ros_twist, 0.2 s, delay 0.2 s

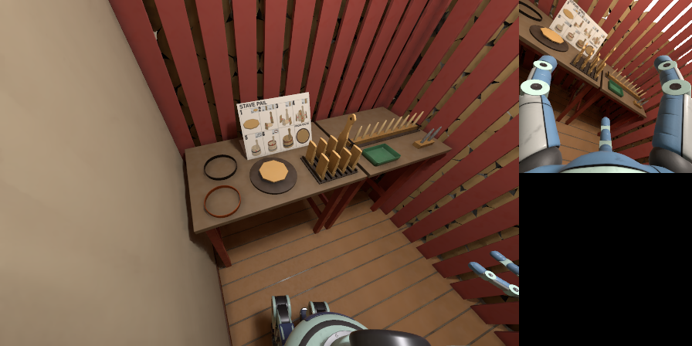R 153 -343 294, 96 29 -7, 30 -94 18, 142, tips 0 -82 147, 71 41 147, -71 41 147. Base. Camera 45 210 700, 66 -1 -75, -2 -100 0

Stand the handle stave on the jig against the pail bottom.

twist: {linear: {x: 0.000, y: 0.000, z: 0.000}, angular: {x: 0.00, y: 0.00, z: 0.00}}
gripper: {position: 0.142}
thumb: {thumb_x: 0.000, thumb_y: 0.000, thumb_z: 0.000}
index: {index_x: 0.000, index_y: 0.000, index_z: 0.000}
middle: {middle_x: 0.000, middle_y: 0.000, middle_z: 0.000}
cmd_vel: {linear: {x: 0.265, y: -0.020}, angular: {z: 0.34}}
